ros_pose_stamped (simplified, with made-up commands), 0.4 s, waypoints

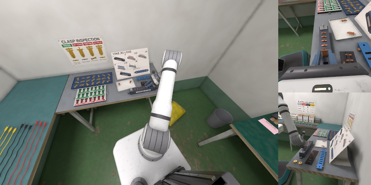R 555 -241 75, 17 76 -63, 98 -22 0, 25. Camera -7 116 766, 57 -28 -77, -44 -90 0
pose: {position: {x: 0.5547, y: -0.2412, z: 0.0747}, orientation: {x: -0.705, y: -0.563, z: -0.337, w: 0.271}}
gripper: {position: 0.0245}

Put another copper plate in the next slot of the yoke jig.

pose: {position: {x: 0.5530, y: -0.2522, z: 0.0677}, orientation: {x: -0.733, y: -0.586, z: -0.270, w: 0.215}}
gripper: {position: 0.0228}
